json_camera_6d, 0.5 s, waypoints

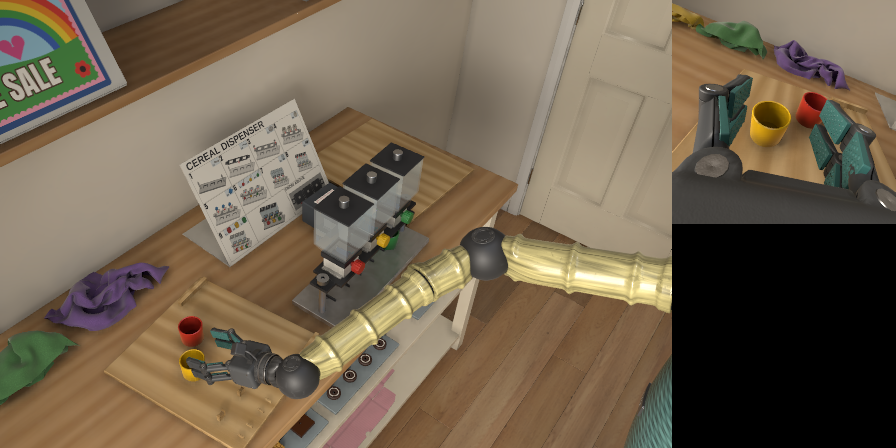R -274 276 1362, -86 -10 49, 45 -59 67, 75. Base. Camera 1229, 3 -74 -67
{"arm": {"position": [-0.274, 0.276, 1.362], "rotation": [-0.224, -0.800, -0.557, 0.450, -0.591, 0.669], "gripper": 0.075}, "base": [0.000, 0.000, 0.000]}

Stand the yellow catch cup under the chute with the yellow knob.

{"arm": {"position": [-0.288, 0.276, 1.365], "rotation": [-0.222, -0.798, -0.561, 0.442, -0.595, 0.671], "gripper": 0.075}, "base": [0.000, 0.000, 0.000]}
